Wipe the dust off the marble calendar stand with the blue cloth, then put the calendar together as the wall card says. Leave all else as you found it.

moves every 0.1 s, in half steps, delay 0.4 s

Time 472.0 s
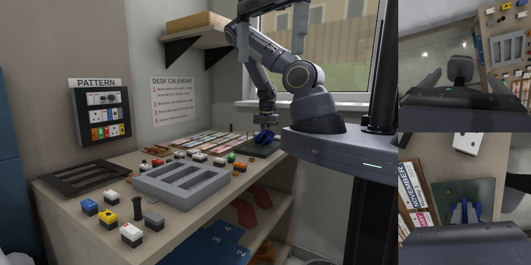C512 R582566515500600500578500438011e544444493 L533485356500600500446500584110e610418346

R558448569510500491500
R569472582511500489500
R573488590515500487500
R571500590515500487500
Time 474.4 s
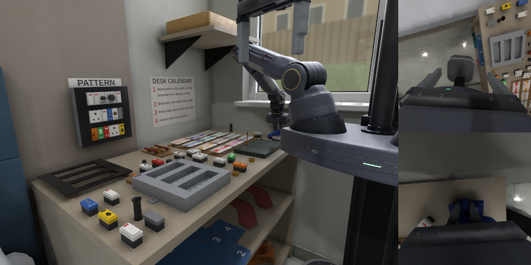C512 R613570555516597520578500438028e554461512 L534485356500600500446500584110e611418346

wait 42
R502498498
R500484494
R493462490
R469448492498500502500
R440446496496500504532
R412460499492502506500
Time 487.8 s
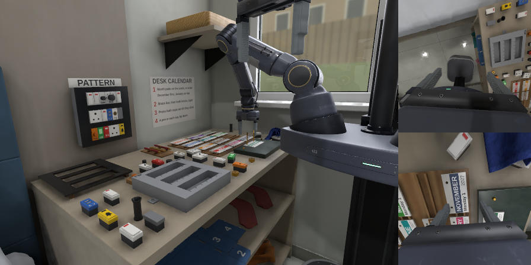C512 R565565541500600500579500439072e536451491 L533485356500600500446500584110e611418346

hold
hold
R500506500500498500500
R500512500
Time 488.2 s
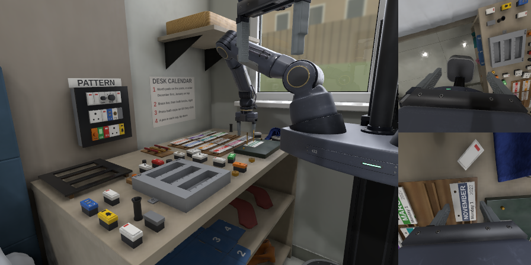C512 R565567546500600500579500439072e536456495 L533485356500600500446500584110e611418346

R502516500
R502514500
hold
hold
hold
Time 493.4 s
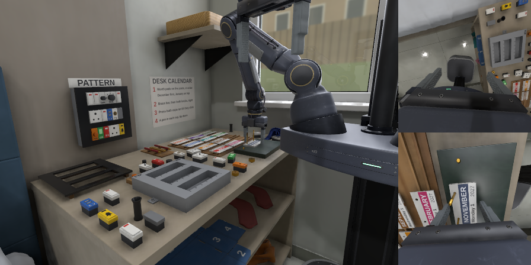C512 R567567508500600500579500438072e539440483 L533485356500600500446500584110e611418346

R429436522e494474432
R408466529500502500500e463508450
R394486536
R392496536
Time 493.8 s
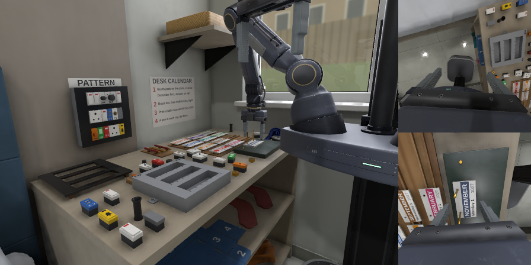C512 R565558509500600500579500438072e543432476 L533485356500600500446500584110e611418346

R394498534
R392498534
R394498536
R396500536
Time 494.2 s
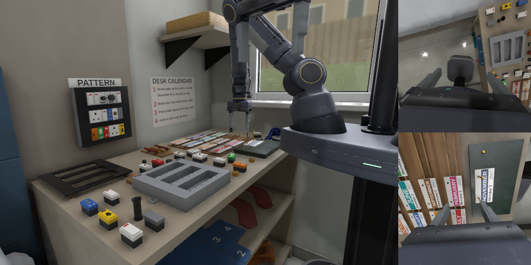C512 R547549515500600500578500437072e538431465 L533485356500600500446500584110e611418346

R396500534
R394502534
R396508536e463568514
R398514536
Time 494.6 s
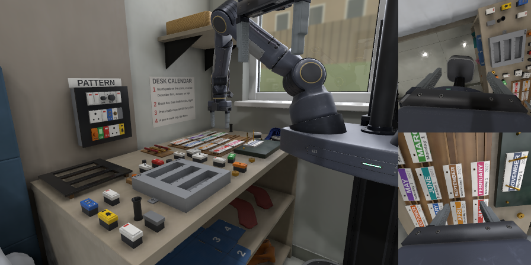C512 R524549522501600500578499437072e528440462 L533485356500600500446500584110e611418346

R398522534
R402532532
R416550529
R435562524
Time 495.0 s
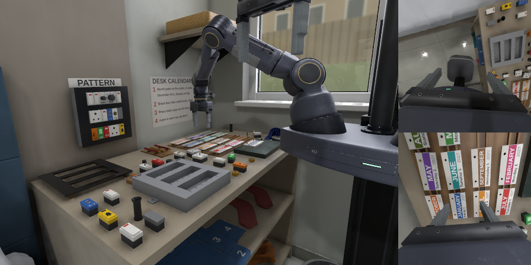C512 R502550530501600500578499437072e520452464 L533485356500600500446500584110e611418346

R463556514
R484542507
R496522502
hold
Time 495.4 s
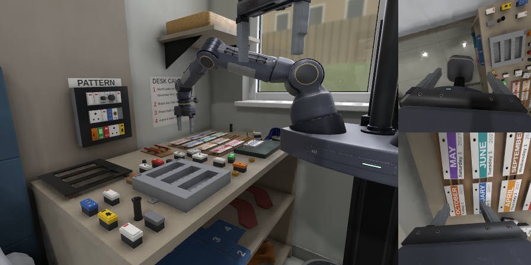C512 R481557536501600500578499438072e515470472 L533485356500600500446500584110e611418346

R502498500
hold
hold
hold
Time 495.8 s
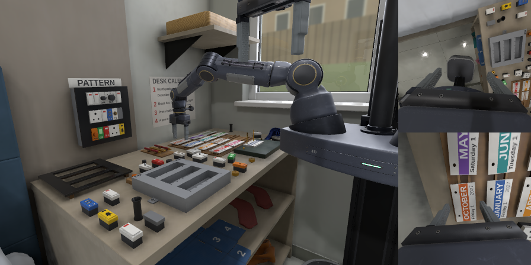C512 R476567538500600500578500437072e515480476 L533485356500600500446500584110e611418346

R502504498
R502512496500498500500
R502516496
R502512498
R502506498
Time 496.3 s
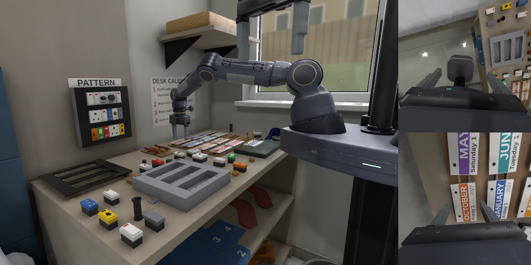C512 R476567538500600500578500437072e515479476 L533485356500600500446500584110e611418346

hold
hold
R504498500500500500481
hold
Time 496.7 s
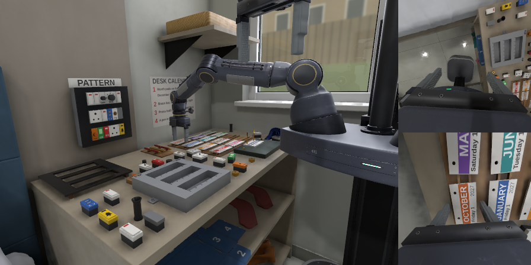C512 R476570538500600500579500438072e515481476 L533485356500600500446500584110e611418346

hold
hold
hold
hold
R502494498500500500495
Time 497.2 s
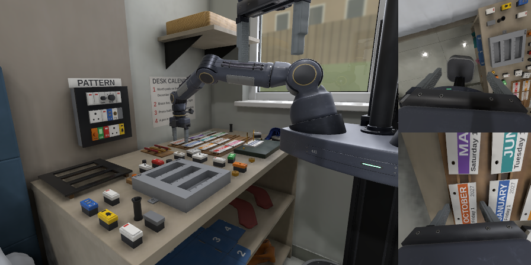C512 R476570538500600500579500438069e515481476 L533485356500600500446500584110e611418346

R504472498
R512448495
R537428488e502436468
R567426480
R590436471
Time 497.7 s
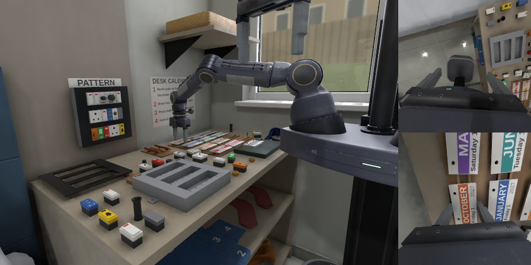C512 R476570537500600500579500438057e515481476 L533485356500600500446500584110e611418346

R602456466500500500500
R610472464
R612482463
R616490463e531440480
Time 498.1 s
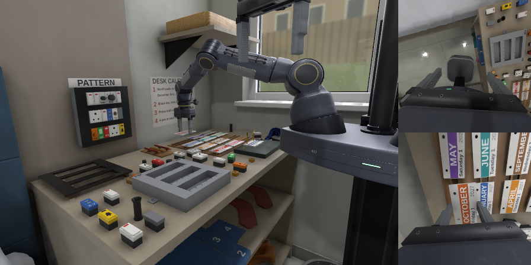C512 R485556535500600500579500438057e515468471 L533485356500600500446500584110e611418346

R612494463e531448486
R612496463e534450492
R614496463
R612498463
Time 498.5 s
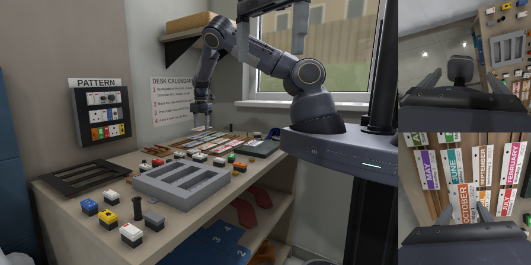C512 R507551527499600500579501438057e521451464 L533485356500600500446500584110e611418346

R610498465500502500500
R612498465
R612498463
R604500466
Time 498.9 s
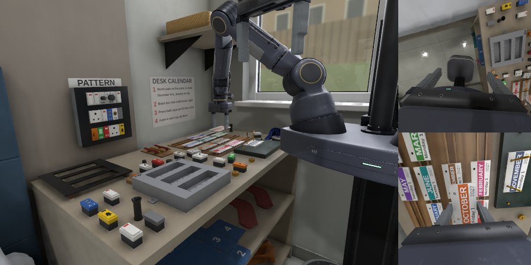C512 R530551520499600500579501438057e529439463 L533485356500600500446500584110e611418346

R596500468500500498500
R575498476
R551498483
R526498492
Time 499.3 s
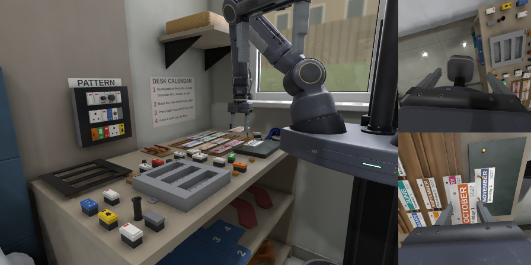C512 R553551512499600500578501438057e540430466 L533485356500600500446500584110e611418346

R510500497
hold
hold
R502506502
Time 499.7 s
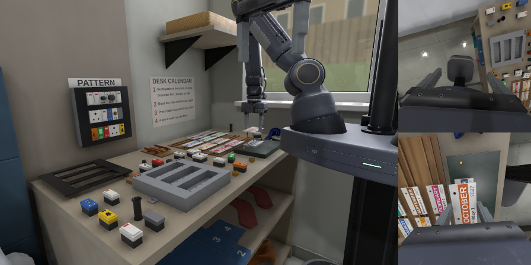C512 R567551508500600500578500438057e548426470 L533485356500600500446500584110e611418346

R502516504
R504524502
R502528500
R502538500
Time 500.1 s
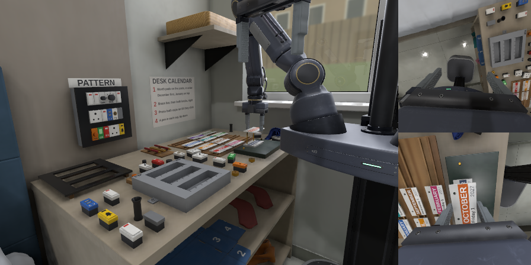C512 R567551508500600500578500438057e548426471 L533485356500600500446500584110e611418346

R502548500
R504548500e476542537
R504536500e480536527
R502520500e489520515
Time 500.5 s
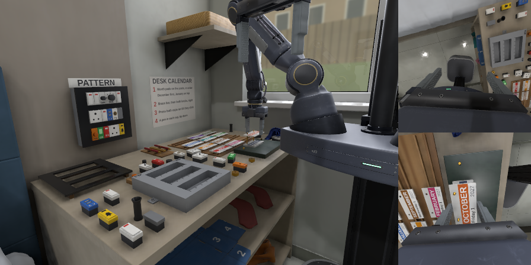C512 R567557508500600500578500438057e545430475 L533485356500600500446500584110e611418346

hold
hold
hold
R502500498500502500515
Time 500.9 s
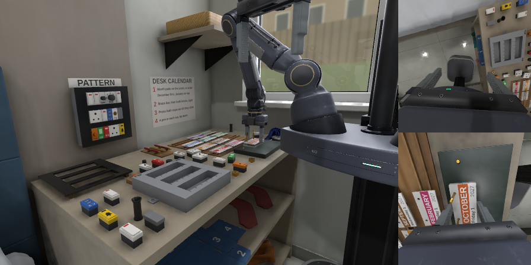C512 R567566508500600500578500438057e541438482 L533485356500600500446500584110e611418346

hold
hold
hold
R502494500
R502472502
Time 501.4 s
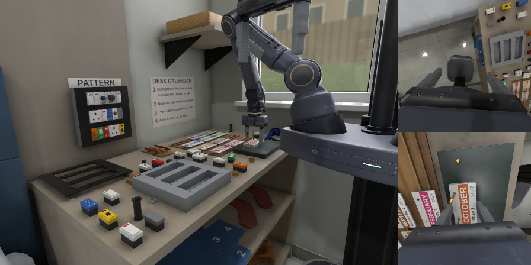C512 R567566508500600500578500437057e540439483 L533485356500600500446500584110e611418346

R496448504
R477430517500498502500
R456426533
R433438548
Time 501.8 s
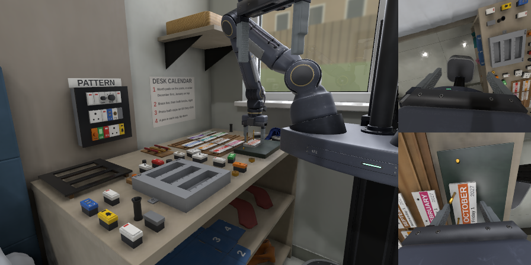C512 R567566508500600500578500437072e540438482 L533485356500600500446500584110e611418346

R419462557
R412486563
R410500567e440554504
R415520561
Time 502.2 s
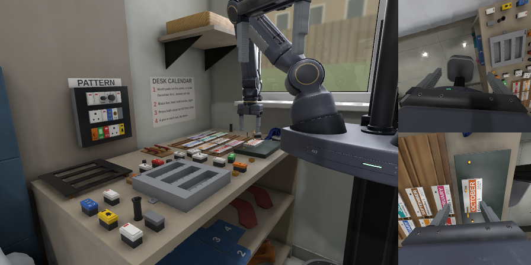C512 R560551513499600500578501438072e544429472 L534485356500600500446500584110e611418346

R421540557500498500500
R439562546
R458574531
R479566515
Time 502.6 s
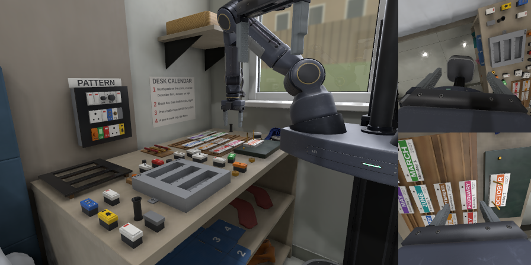C512 R542549526500600500578500438072e535435469 L533485356500600500446500584110e611418346

R492548506
R502524502
R504508500500500502500
hold
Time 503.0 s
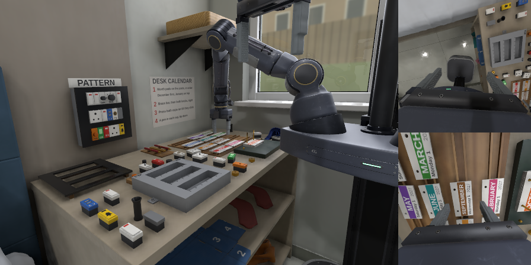C512 R529562535501600500579499438072e526451475 L533485356500600500446500584110e611418346

hold
R500504498
R500510498500498500500
R500514498
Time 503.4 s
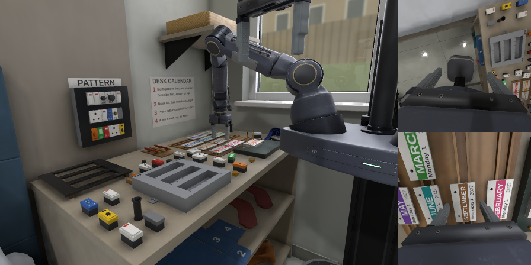C512 R529567535500600500579500438072e524455478 L533485356500600500446500584110e611418346

R502512500
hold
R502502498
hold
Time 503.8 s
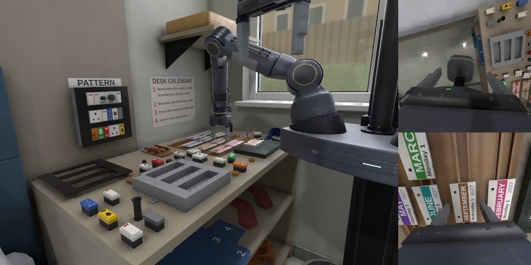C512 R528569535500600500579500439072e524456478 L533485356500600500446500584110e611418346

R502498498500500500481
hold
hold
hold
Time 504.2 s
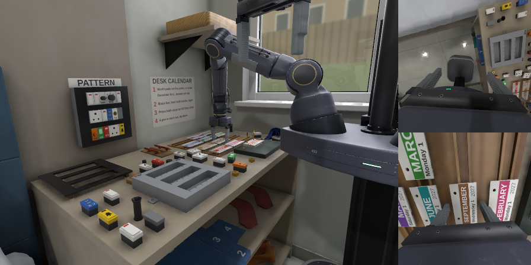C512 R528570535500600500579500439072e524457479 L533485356500600500446500584110e611418346

hold
hold
hold
R502498500500500500495
R504486500
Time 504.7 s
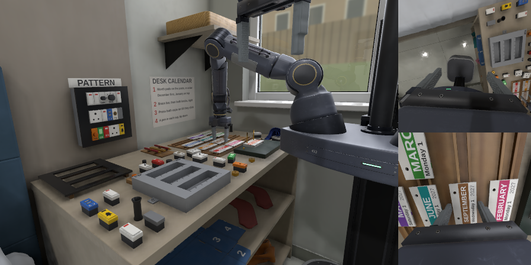C512 R528570535500600500579500439058e524457479 L533485356500600500446500584110e611418346

R506462498
R519436489
R541420474e528432466
R564426456e538426464
R581444443500502500500e544426469
R591466439e549436481
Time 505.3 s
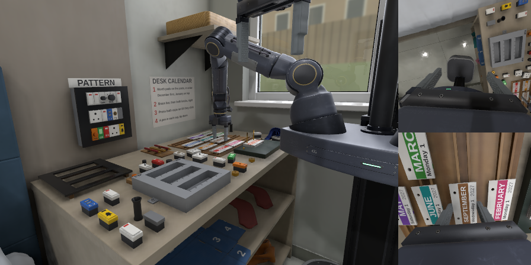C512 R529567535500600500579500439057e524455478 L533485356500600500446500584110e611418346

R596480434
R592490436
R591496439
R577498445
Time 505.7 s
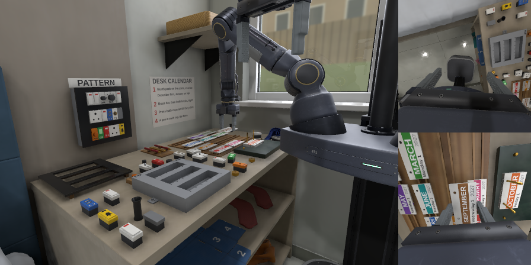C512 R540553527500600500579500438057e532440471 L533485356500600500446500584110e611418346

R554500463
R533500478
R516500491
hold
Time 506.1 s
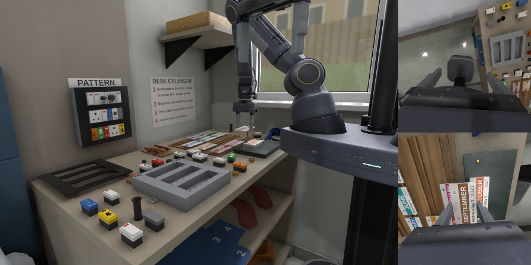C512 R559551514500600500579500438057e544429470 L533485356500600500446500584110e611418346

hold
R502506500500502500500
R502516498
R502522500
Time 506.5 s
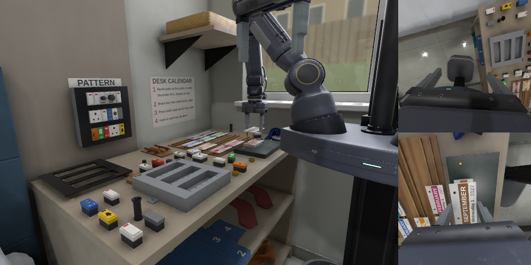C512 R567551508500600500579500438057e549426471 L533485356500600500446500584110e610418346

R504526500
R504536500
R502546500
R502546500
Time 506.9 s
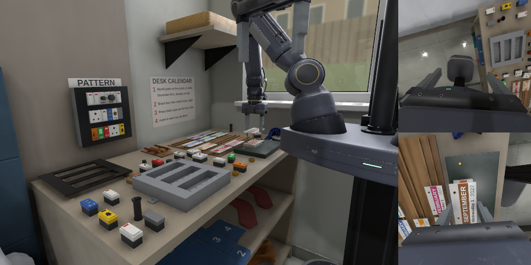C512 R567552508500600500578500437057e548427472 L533485356500600500446500584110e611418346

R502534500
R504518498
hold
hold
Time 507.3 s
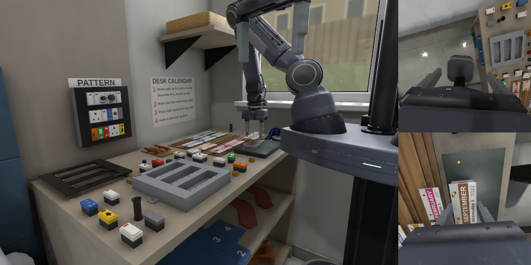C512 R567560508500600500578500437057e544433479 L533485356500600500446500584110e611418346

R502498500
R502498500500500500515
hold
hold
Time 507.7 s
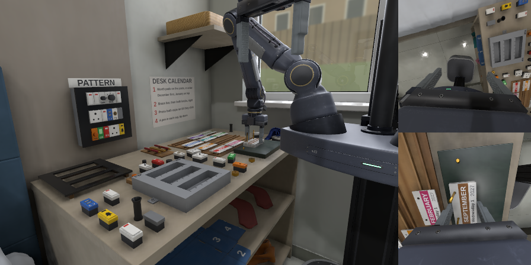C512 R567565508500600500578500438057e542437483 L533485356500600500446500584110e611418346

hold
hold
hold
R502496500
R500476502
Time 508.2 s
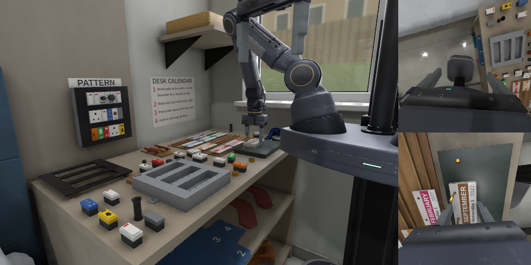C512 R567565508500600500578500438057e542437482 L533485356500600500446500584110e611418346

R498452506500500502500
R485434521
R471430544e503472450
R456452567
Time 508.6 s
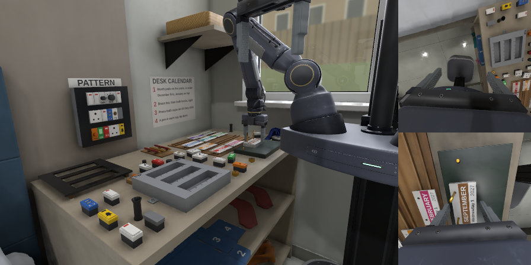C512 R567565508500600500578500438072e542437482 L533485356500600500446500584110e611418346

R443474581
R439492588
R439498588
R441498588
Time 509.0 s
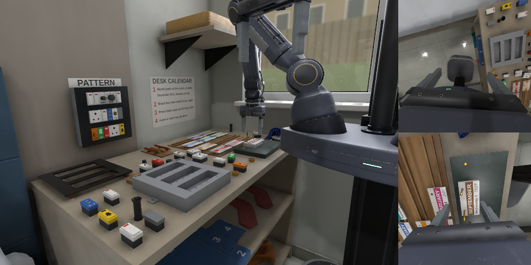C512 R563553513499600500578501438072e545429474 L534485356500600500446500584110e611418346

R439498588
R437498590
R439500588
R439500590
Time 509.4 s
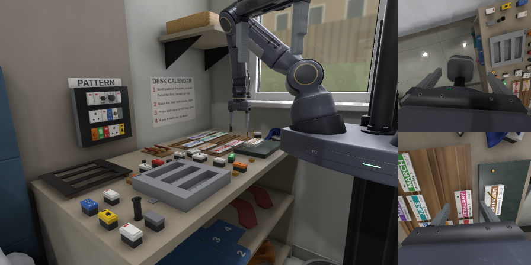C512 R551550530500600500578500437072e537437476 L533485356500600500446500584110e611418346

R441502588
R439506590e493580554
R439512588
R441522584
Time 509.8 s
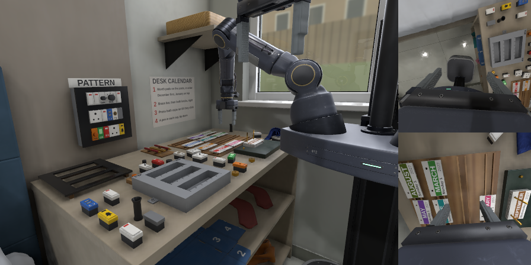C512 R537550549500600500578500437072e531449483 L533485356500600500446500584110e611418346

R447528579
R456538565
R467546550
R476548535
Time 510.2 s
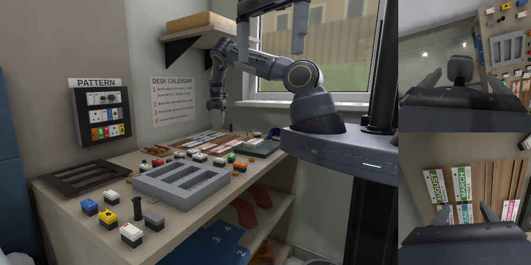C512 R524552567500600500578499437072e530465494 L533485356500600500446500584110e611418346

R485542521
R494534508
R500518502
hold
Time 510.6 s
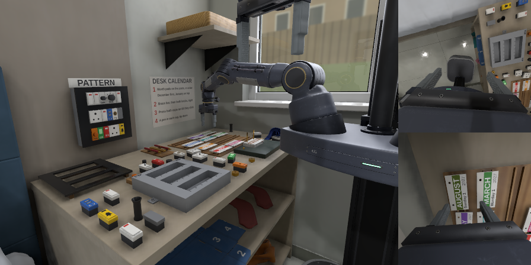C512 R515560581500600499578499437072e537485508 L533485356500600500446500584110e611418346

hold
R502504498
R502512498
R502516498
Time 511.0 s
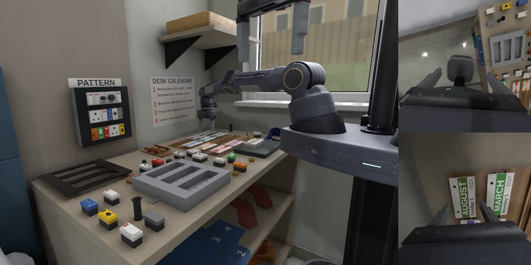C512 R513567584500600500578500437072e543494513 L533485356500600500446500584110e611418346

R502512500
R502506500
hold
hold
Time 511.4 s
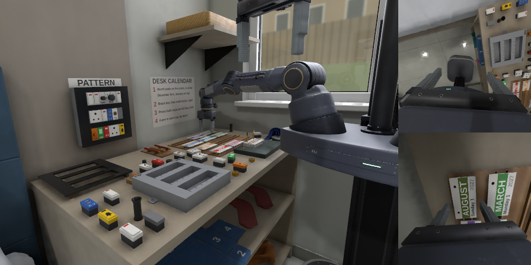C512 R512568584500600500578500437072e543495513 L533485356500600500446500584110e611418346

R504496498500500500481
hold
hold
R502498498
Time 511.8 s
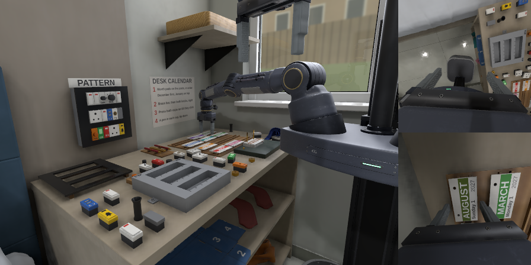C512 R512570584500600500578500437072e544498514 L533485356500600500446500584110e611418346

hold
hold
R504494498
R506474496500500500495
R508452492
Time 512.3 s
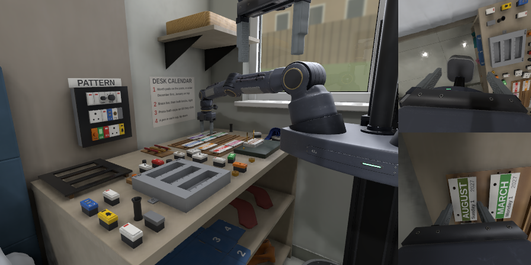C512 R512570584500600500578500437057e545498514 L533485356500600500446500584110e611418346

R515442479
R524446465
R529448456e455422449
R541454444
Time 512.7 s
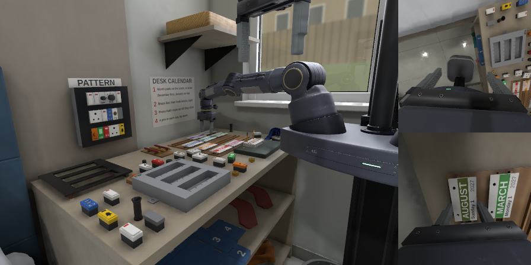C512 R513569584500600500578500437057e543496513 L533485356500600500446500584110e611418346

R554460427
R561472412
R566478404
R568488404e496426440
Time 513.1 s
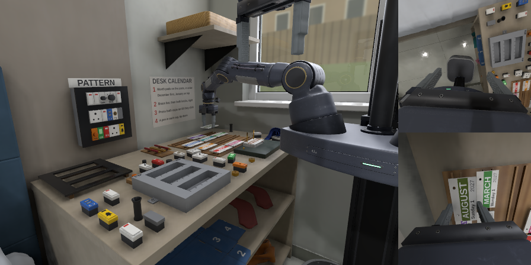C512 R516558578499600500578501438057e534479504 L533485356500600500446500584110e611418346

R567492406e503436446
R566496404
R566498404
R568500404
